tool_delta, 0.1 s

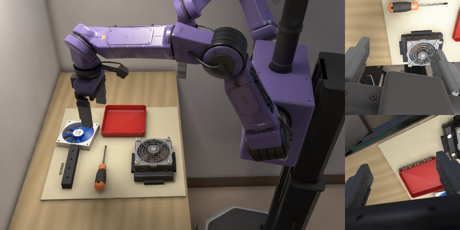R 55 681 1080, 0 100 0, -20 0 -98, 94. L -202 651 796, 0 100 0, 20 0 98, 94. Camera 948, 1 64 77, 100 -2 0

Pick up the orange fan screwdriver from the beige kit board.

R500500500 L499502509500497504500
